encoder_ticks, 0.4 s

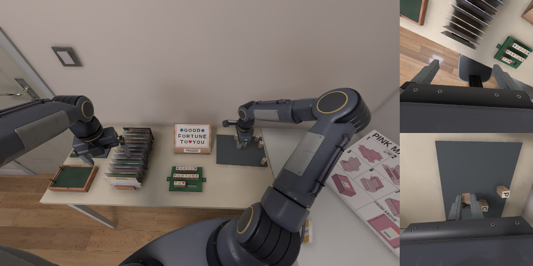R joints 47 41 33 96 -52 53 -59, 457 -385 93, 0 0 -100, 95 -31 0, 16. L joints -23 22 -11 98 -17 66 20, 444 165 276, 0 0 -100, 0 -100 0, 110. Torso joints 526. Base. Camera 46 -27 776, 61 -22 -76, -34 -94 0
2583,2510,2428,3141,1451,2654,1372,16,1789,2297,1922,3167,1854,2794,2278,110,526,0,0,2048

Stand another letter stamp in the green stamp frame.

2462,2449,2352,3246,1490,2598,1892,0,1789,2297,1922,3167,1854,2795,2278,110,526,0,0,2048
